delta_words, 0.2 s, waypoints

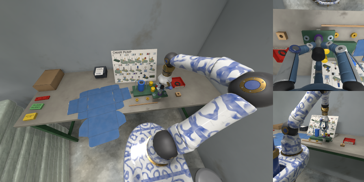R 190 532 447, 0 100 1, -93 0 36, 16, tips 0 -16 146, 13 8 146, -14 9 147. Base. Head -10 51. Camera 679, 0 78 62, 100 0 0

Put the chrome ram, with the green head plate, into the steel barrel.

R left 16 up 51 away 9 tipaway 0 close 15t500520489i476487483m526484482 B500500500 E499499
